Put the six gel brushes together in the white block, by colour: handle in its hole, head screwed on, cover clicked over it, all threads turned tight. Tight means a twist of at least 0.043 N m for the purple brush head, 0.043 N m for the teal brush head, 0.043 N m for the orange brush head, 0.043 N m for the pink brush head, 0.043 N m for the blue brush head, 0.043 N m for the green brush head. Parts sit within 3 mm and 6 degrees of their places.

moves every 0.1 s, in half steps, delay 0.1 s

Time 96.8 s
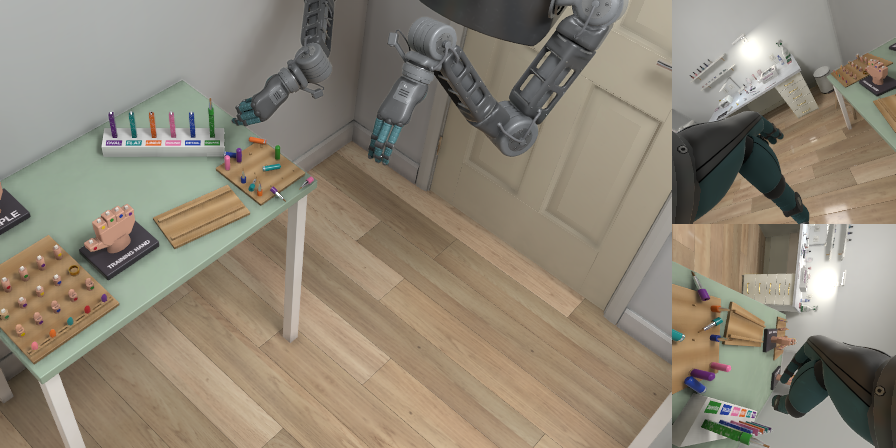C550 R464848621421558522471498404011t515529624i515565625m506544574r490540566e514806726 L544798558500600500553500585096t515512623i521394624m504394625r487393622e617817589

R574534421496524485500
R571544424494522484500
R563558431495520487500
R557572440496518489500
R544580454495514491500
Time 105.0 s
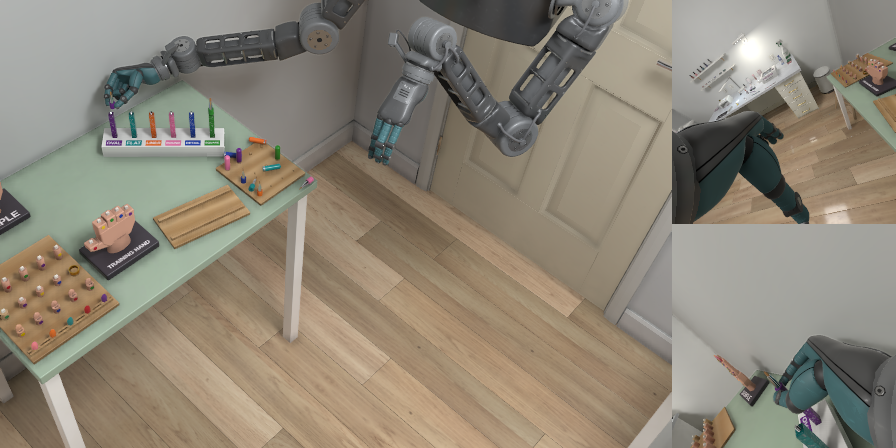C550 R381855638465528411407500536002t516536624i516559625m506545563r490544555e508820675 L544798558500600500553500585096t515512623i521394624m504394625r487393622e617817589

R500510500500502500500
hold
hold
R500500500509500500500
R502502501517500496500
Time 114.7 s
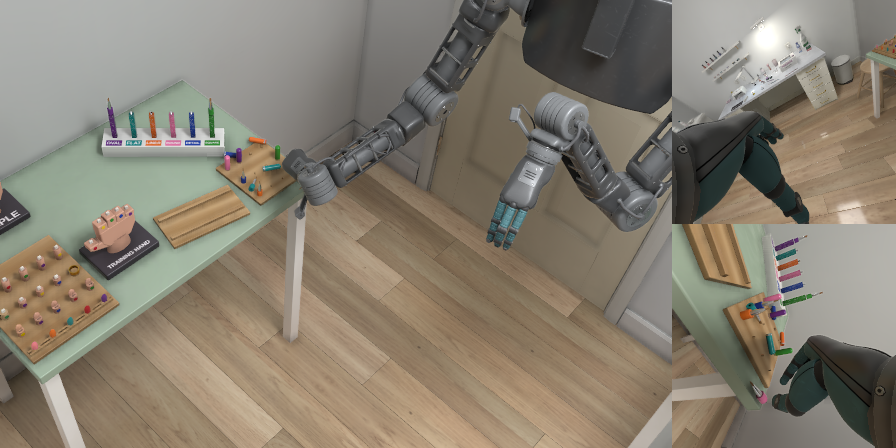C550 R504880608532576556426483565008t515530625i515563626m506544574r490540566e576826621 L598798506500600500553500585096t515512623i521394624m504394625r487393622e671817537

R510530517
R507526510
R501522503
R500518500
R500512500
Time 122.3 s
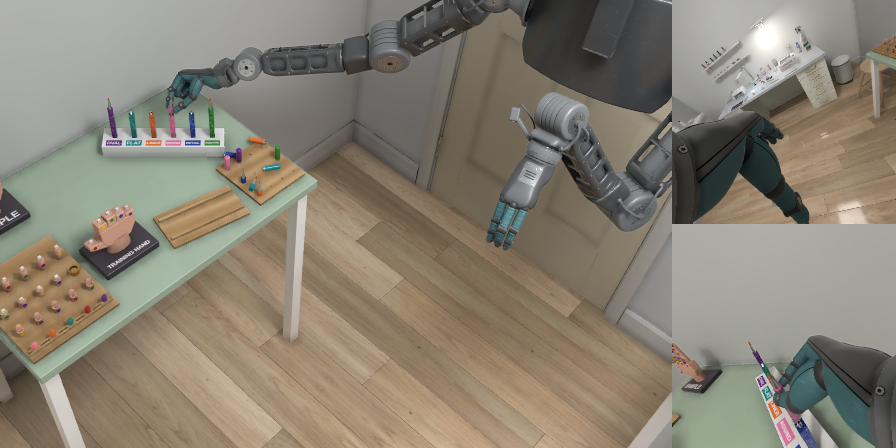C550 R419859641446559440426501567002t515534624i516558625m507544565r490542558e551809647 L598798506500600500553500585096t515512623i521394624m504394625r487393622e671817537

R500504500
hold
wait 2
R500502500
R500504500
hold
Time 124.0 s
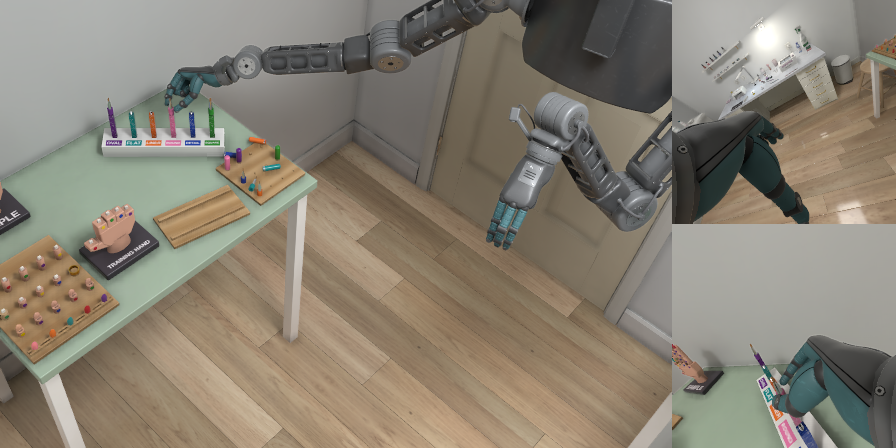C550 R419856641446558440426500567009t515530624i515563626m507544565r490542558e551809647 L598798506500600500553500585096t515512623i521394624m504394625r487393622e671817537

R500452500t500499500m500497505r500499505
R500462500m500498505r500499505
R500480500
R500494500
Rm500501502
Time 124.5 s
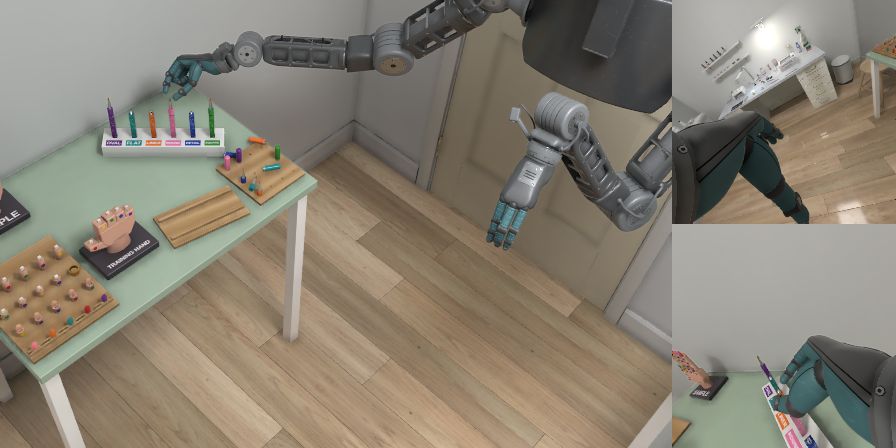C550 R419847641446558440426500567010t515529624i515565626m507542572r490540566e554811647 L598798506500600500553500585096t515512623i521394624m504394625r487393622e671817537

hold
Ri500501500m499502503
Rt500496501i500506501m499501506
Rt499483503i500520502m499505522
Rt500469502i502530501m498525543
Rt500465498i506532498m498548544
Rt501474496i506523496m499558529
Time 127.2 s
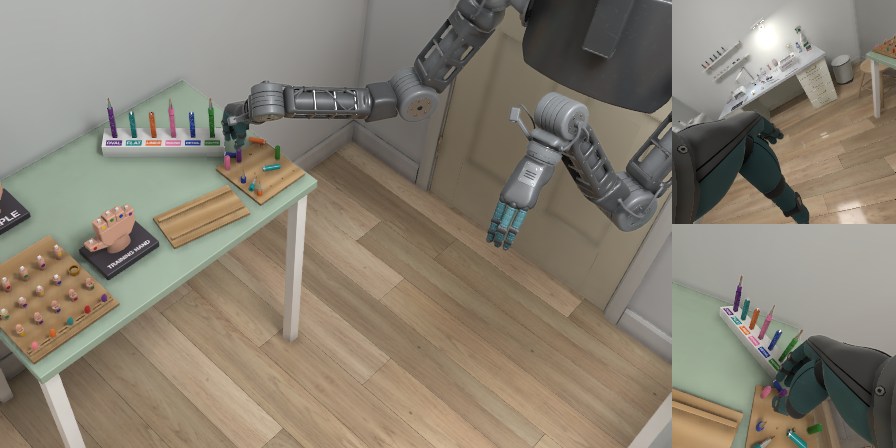C550 R461859610491599495454501589019t515529624i524563625m506564625r490540565e564820618 L598798506500600500553500585096t515512623i521394624m504394625r487393622e671817537

R520570485506506487500t500506498i499497499m500496499r500501498
R510550493t500499500i500501500m500501500r499500500
R503526497501500498500i500502501m500502501r500499501
hold
R498500499
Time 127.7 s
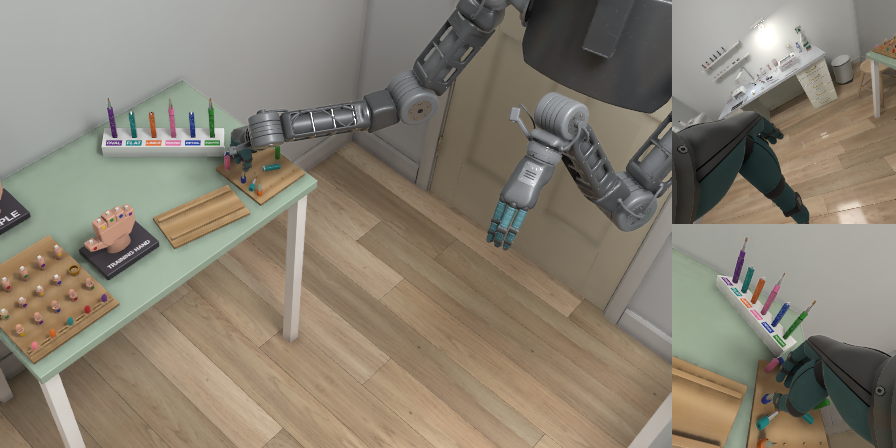C550 R465873607499600499457501590016t515532623i523563625m506563625r490540565e564819614 L598798506500600500553500585096t515512623i521394624m504394625r487393622e671817537

hold
R500504500
R499518502
R499534502
R501542503
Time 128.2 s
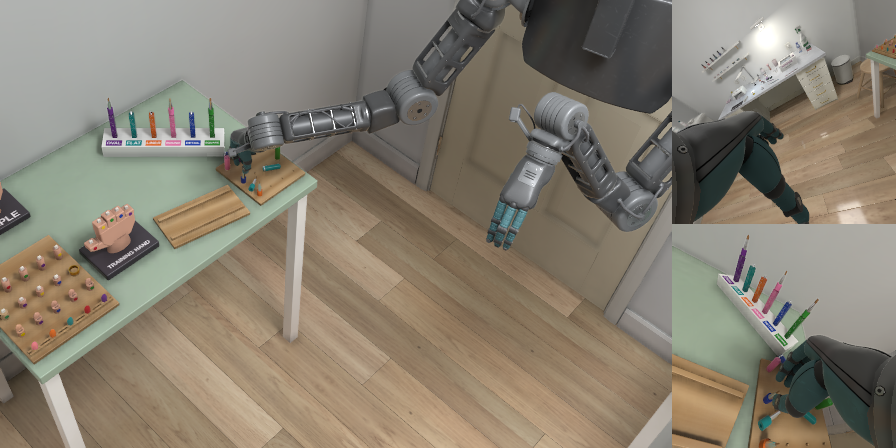C550 R464875607499600499457501590019t515530624i524564626m506564626r490540566e563819614 L598798506500600500553500585096t515512623i521394624m504394625r487393622e671817537

R500542500
R500536500
R500528500
R500518500
R500512500
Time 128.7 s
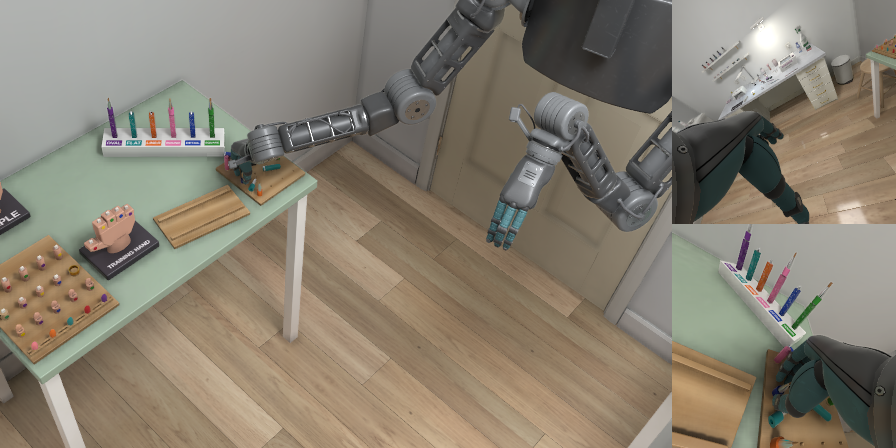C550 R464884608499600499457501590019t515530624i524564626m506564626r490540566e562819613 L598798506500600500553500585096t515512623i521394624m504394625r487393622e671817537

hold
hold
hold
Rt500504501i500494500m500495500
hold
Ri500494500m500494500
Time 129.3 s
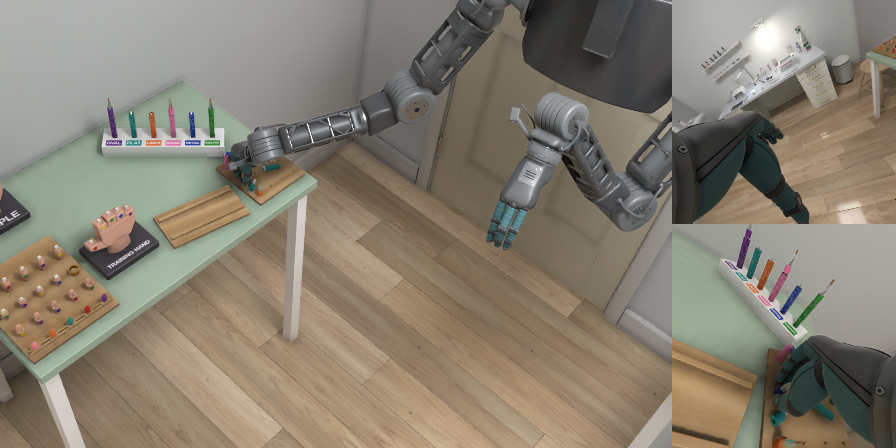C550 R464885608499600499457501590015t515531624i524561626m506562626r490540566e562818613 L598798506500600500553500585096t515512623i521394624m504394625r487393622e671817537

Rt500506500i500493500m500494500
Rt500506500i500494500m500494500
Rt500501499i500493499m500499499
Rt500508497i499497498m500497498r500500499
Rt501514494i498495497m499494496r500500497
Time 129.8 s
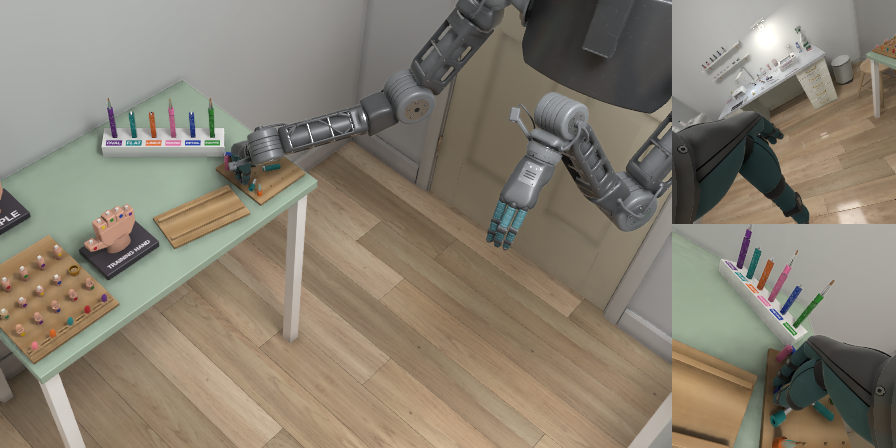C550 R464885608499600499457501590007t515533625i524554626m506557626r490540566e562818613 L598798506500600500553500585096t515512623i521394624m504394625r487393622e671817537

Rt502517495m499493497
Rt502512496m500494497r500500497
R500492500m500494497r500500497
R500476500r500500497
R500456500t501512496r500500497
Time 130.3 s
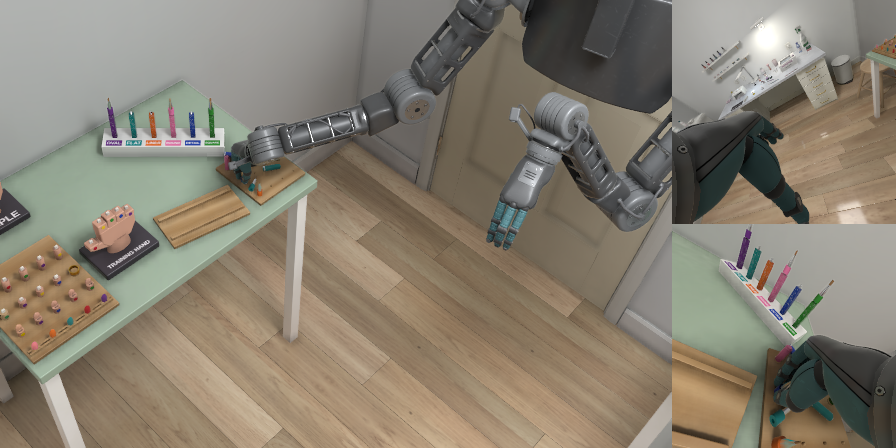C550 R464885608499600499457501590005t515536624i524555626m506557625r490540562e562818613 L598798506500600500553500585096t515512623i521394624m504394625r487393622e671817537

R498440499r500500497e505504509
R498438499t501513496i499493497
R497448501r500501498
R502468501m500493497r500501498
R502486501t501514496i498494498
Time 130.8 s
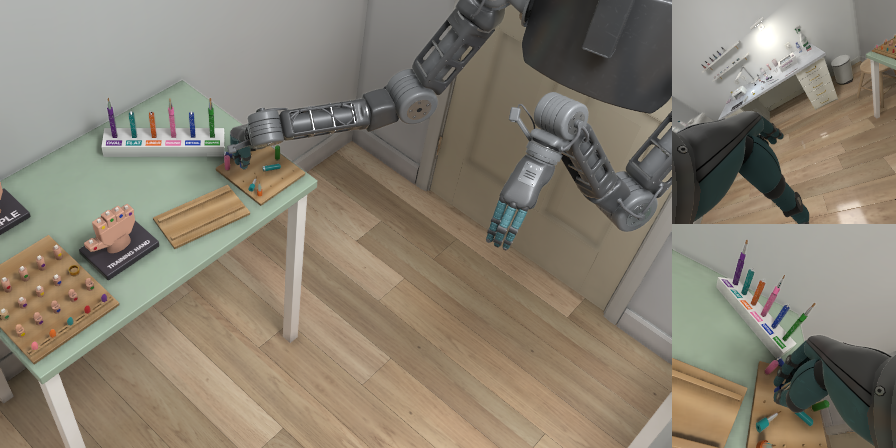C550 R464872607499600499457501590005t515536624i524555625m506557625r490540558e563819615 L598798506500600500553500585096t515512623i521394624m504394625r487393622e671817537

Rr500501499
hold
Rt501514495i498493497r500502499
R498488499t502515495i498492497m499492496
R498470499
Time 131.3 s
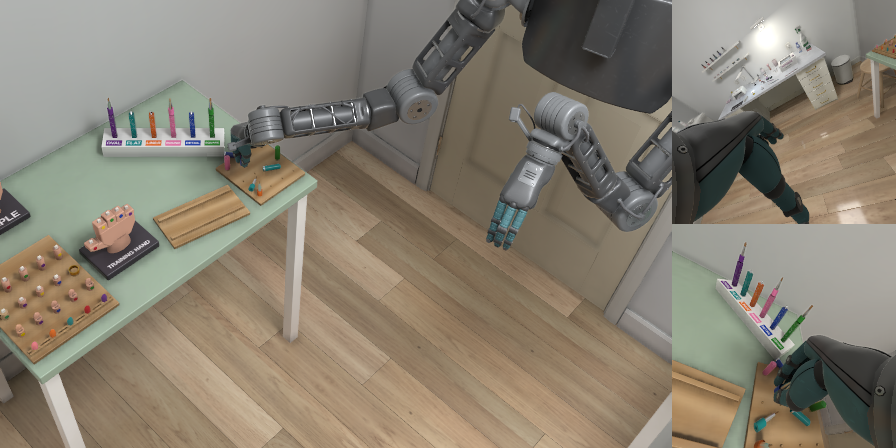C550 R465870608499600499457501590005t515536624i523555625m507557625r490542556e563820615 L598798506500600500553500585096t515512623i521394624m504394625r487393622e671817537

R498444499
R500424500
R500410500
R500404500
R498414499
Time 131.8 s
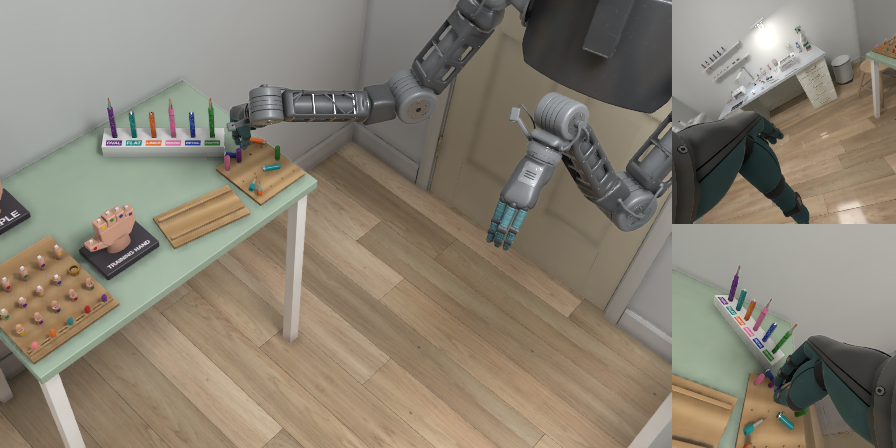C550 R464852608499600499457501590005t515536624i523555625m506557625r490543556e563819614 L598798506500600500553500585096t515512623i521394624m504394625r487393622e671817537

R498434499
R500462500
R502484501
hold
hold
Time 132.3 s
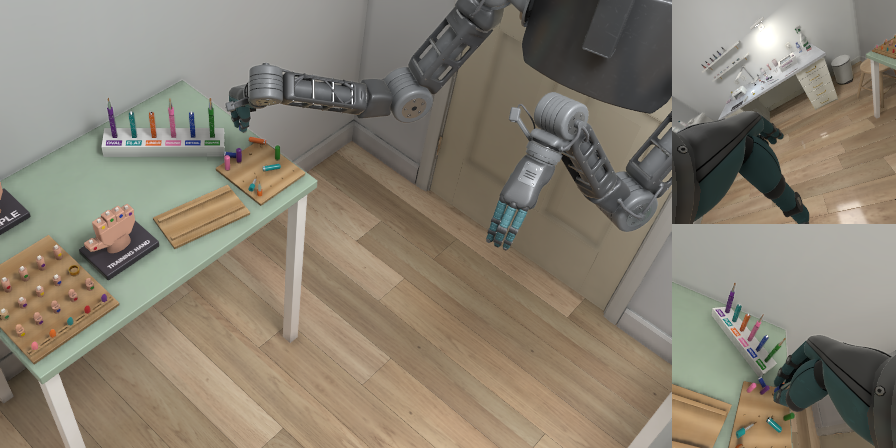C550 R465840608499600499457501590005t515536624i523555625m506557625r490543556e560817613 L598798506500600500553500585096t515512623i521394624m504394625r487393622e671817537

Rt501516494
B499497500
B498489500
B495478500
R494496504 B492465500
B490454500
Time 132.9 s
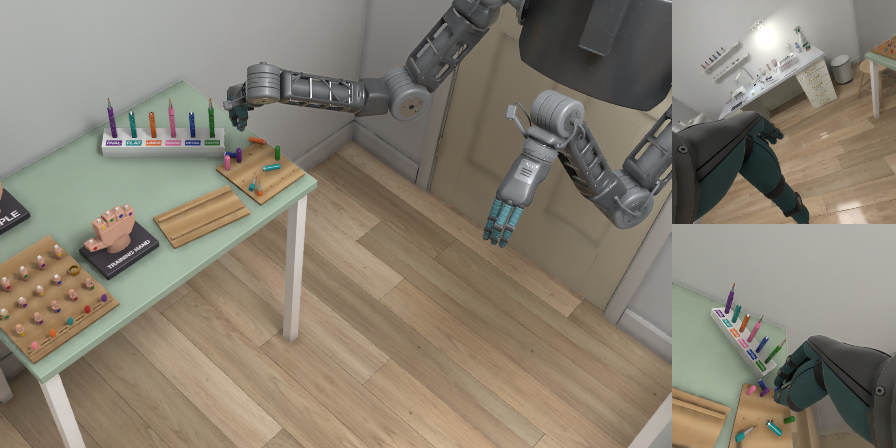C550 R462841610499600498457501590005t515536624i523555625m506557625r490543556e557817616 L596798508500600500553500585096t515512623i521394624m504394625r487393622e668817540

B489446500
B487440499
B486435499
B486433500
B486433500
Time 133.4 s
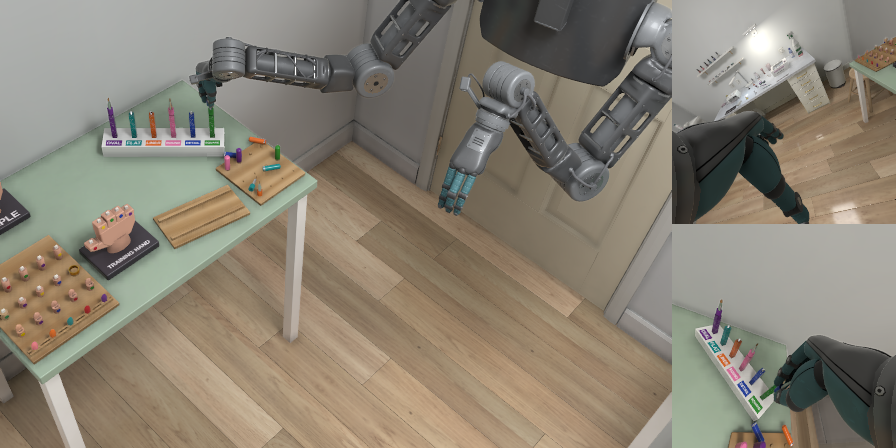C550 R441840631499600499457501590005t515536624i523555625m506557625r490543556e536817636 L574798529500600500553500585096t515512623i521394624m504394625r487393622e647817560

B486436500
B487441499
B489449500
B491458500
B493468500
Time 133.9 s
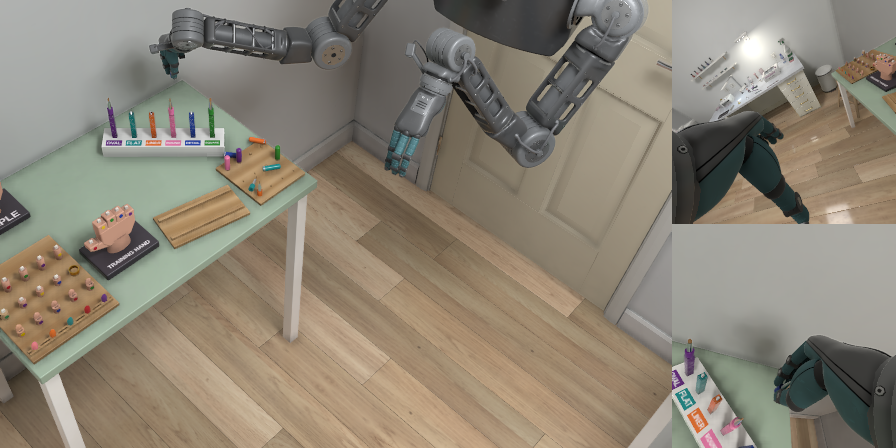C550 R416840654499600499457501590005t515536624i523555625m506557625r490543556e512817659 L550798552500600501553500585096t515512623i521394624m504394625r487393622e624817583

B496479500
hold
hold
Rt500515495
hold
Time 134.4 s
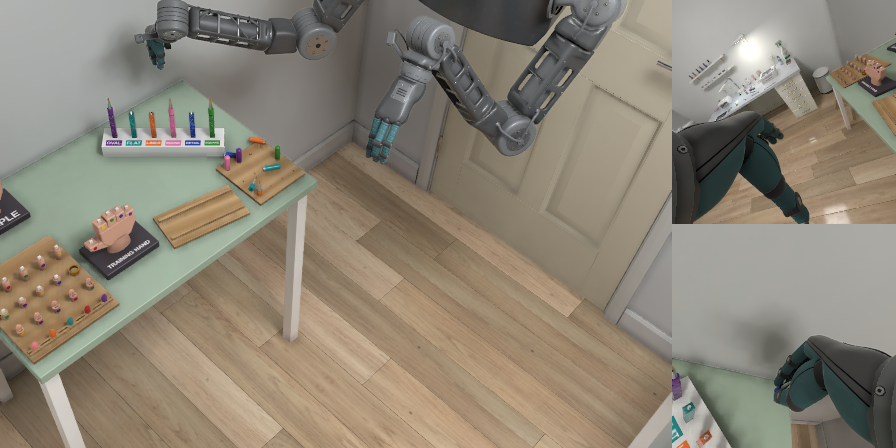C550 R409840660499600499457501590005t515536624i523555625m506557625r490543556e505817666 L543798558500600500553500585096t515512623i521394624m504394625r487393622e617817589

hold
hold
hold
R507498494500484500500
R511494490500468500500
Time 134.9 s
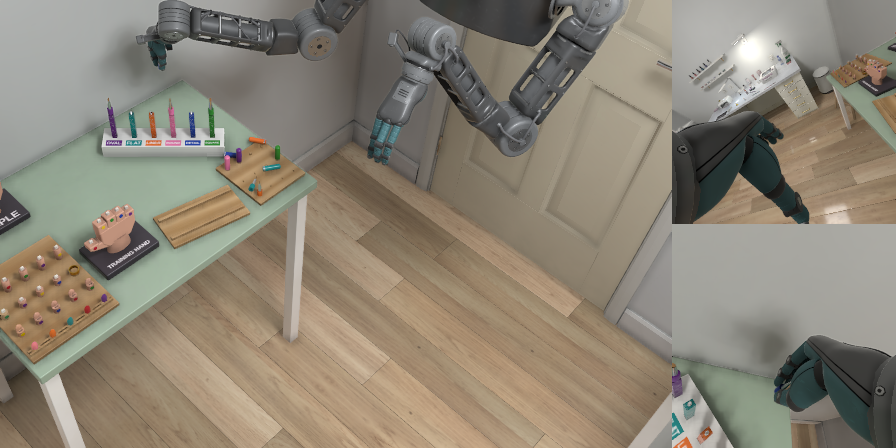C550 R410840660499600499457501590005t515536624i523555625m506557625r490543556e505817665 L544798558500600500553500585096t515512623i521394624m504394625r487393622e617817589

R517496486500462500500t501514495i499493497
R515498485500462500500
R516498483500460500500
R515498485500460500500
R517500486500462500500t501513496i499494498m500493497
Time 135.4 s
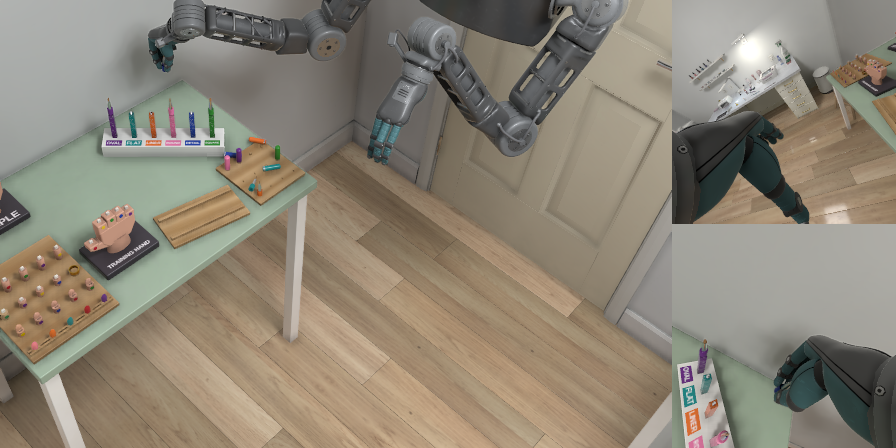C550 R413839656499600499431500572005t515536624i524555625m506557625r490543556e512822671 L543798558500600500553500585096t515512623i521394624m504394625r487393622e617817589

R515500485500462500500
R515502485500462500500
R515502485500460500500
R515502485500462500500
R515502485500462500500e514504537
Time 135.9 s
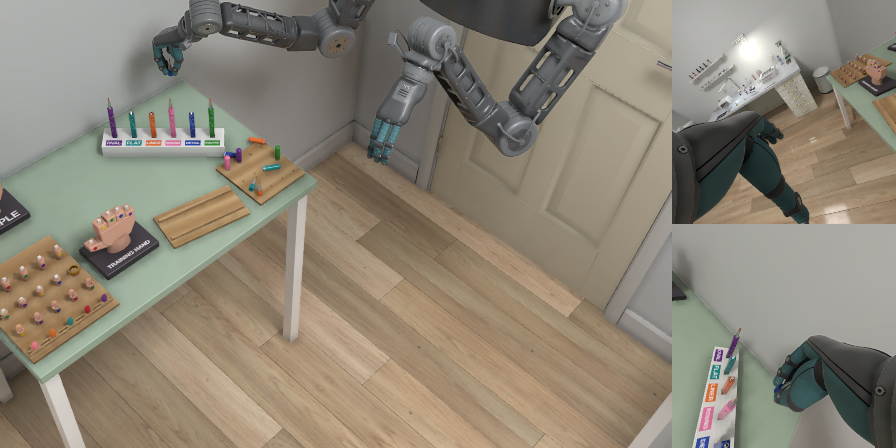C550 R418839652499600499410500544005t515536624i525554625m507557625r490543556e518824679 L543798558500600500553500585096t515512623i521394624m504394625r487393622e617817589

R515504485500462500500
R517506486500460500500
R515506485498460499500
R515508485498462499500
R515508487500462500500
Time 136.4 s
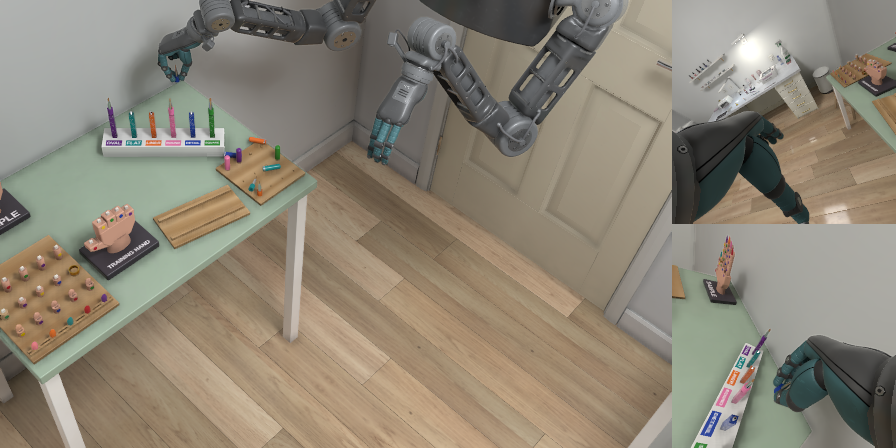C550 R422841648500600499401500510005t515536624i525554625m507557625r490543556e521825687 L544798558500600500553500585096t515512623i521394624m504394625r487393622e617817589

R515512485500462500500
R515512485500462500500
R515514485500462500500
R515516485500460500500t502513495
R515522485498460499500
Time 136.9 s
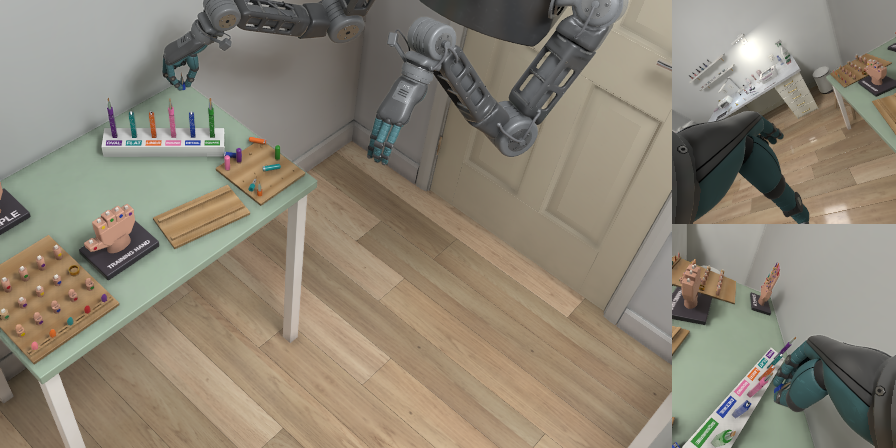C550 R426843644499600500403499476005t515536624i525554625m507557625r490543556e523825695 L543798558500600500553500585096t515512623i521394624m504394625r487393622e617817589

R515528485498462499500
R515534487500462500500
R514538489499468502500
R510538493499476502500
R506532496498488499500
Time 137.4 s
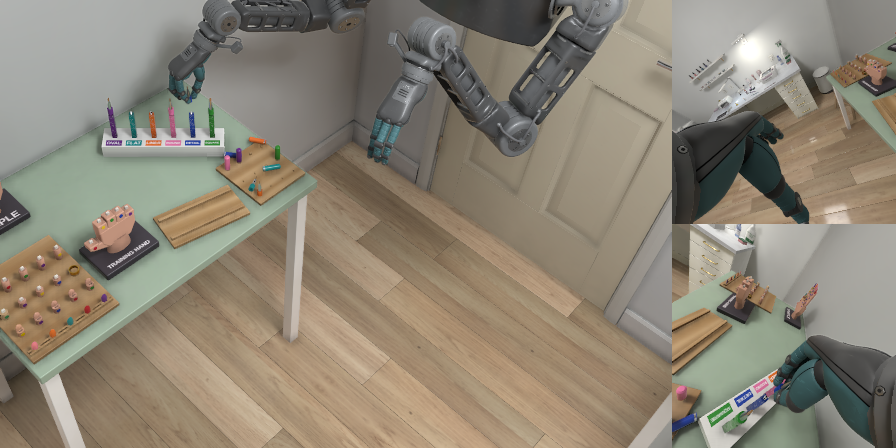C550 R429851641499600499416499445005t515536624i525555625m507557625r490543556e524823703 L543798558500600500553500585096t515512623i521394624m504394625r487393622e617817589

R501522498
R500510500500500500500
R500504500
hold
hold
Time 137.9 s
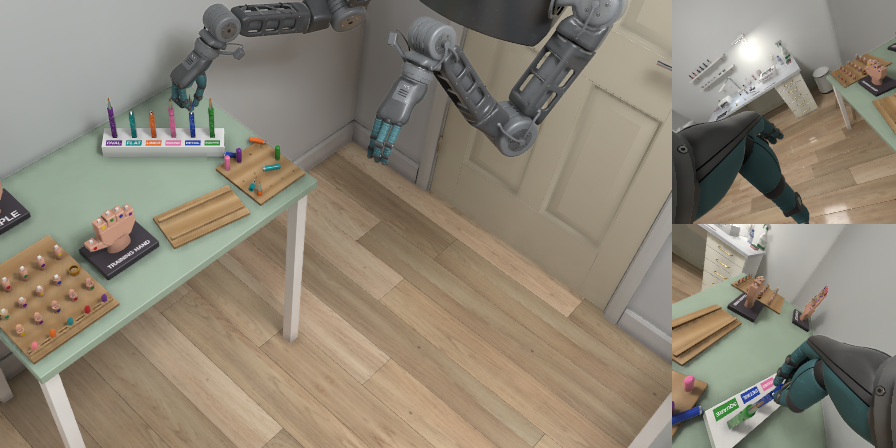C550 R430856640499600499420499441005t515536624i525555625m507557625r490543556e525823703 L543798558500600500553500585096t515512623i521394624m504394625r487393622e617817589

R499500497
R499502497
R498504499
R500506500
R500506500
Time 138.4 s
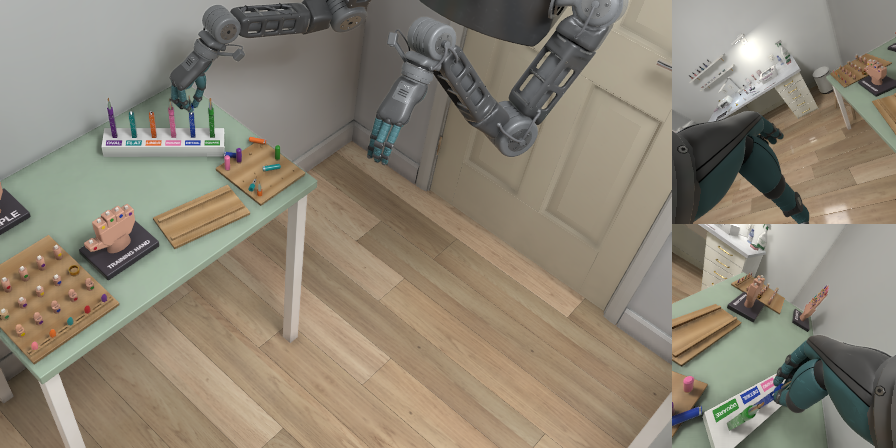C550 R430856640499600499419499441005t515536624i525555625m507557625r490543556e525823703 L543798558500600500553500585096t515512623i521394624m504394625r487393622e617817589

R502508501
R500508500t502513496i498494498m499492496
R500508500
R500506500
R500506500
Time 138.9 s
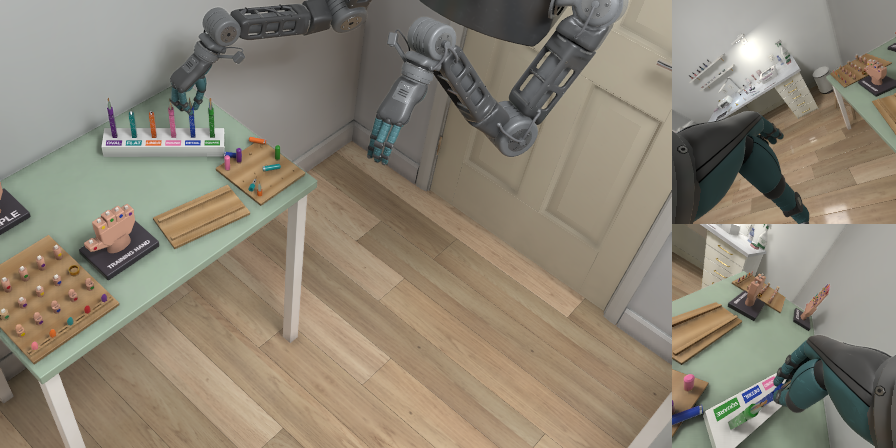C550 R430858640499600499419499441005t516536624i524555625m506556625r490543556e525823703 L543798558500600500553500585096t515512623i521394624m504394625r487393622e617817589

hold
hold
hold
R497502501507504490500
R495504502511514481500t501512497m500493497
